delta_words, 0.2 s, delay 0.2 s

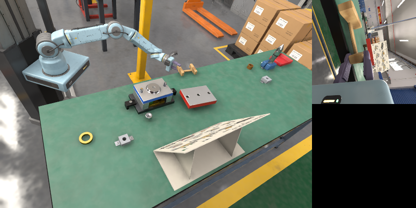R 256 726 1020, 82 0 -57, -1 -100 -2, 29. Camera 765, 10 74 66, 99 -13 0

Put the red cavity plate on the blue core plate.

R down 7 near 2 close 11
